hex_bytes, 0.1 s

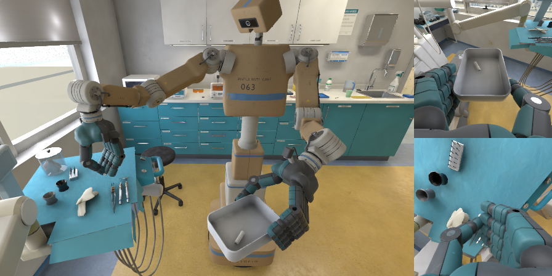R -371 409 583, -2 100 -3, 66 4 75, 0, tips 0 -12 181, 43 5 184, 14 5 184, -14 5 184, -43 5 184. L 138 411 369, -73 53 -42, -49 2 87, 114, tips 0 69 181, 43 -71 184, 14 -71 184, -14 -71 184, -43 -71 184. Camera 490, 0 45 89, 100 0 0

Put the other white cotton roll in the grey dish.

7628257C17FB7DB84DFFF8008008008008008008008008008008008008008008008008018018008008005D9800800800800800800800800800800800800800800800
